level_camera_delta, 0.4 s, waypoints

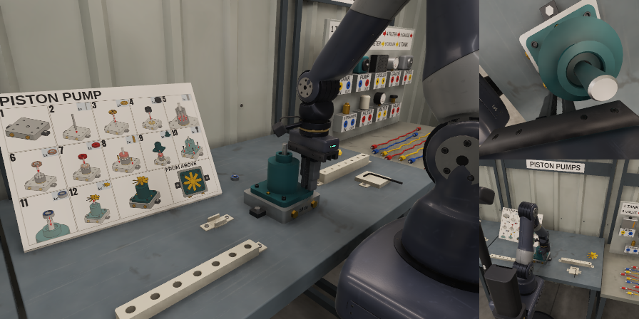R 166 297 655, 0 100 -1, -55 1 84, 12. Base. Camera 352, 0 34 94, 100 -1 0

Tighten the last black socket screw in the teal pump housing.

R501499498500554500488 B500500500
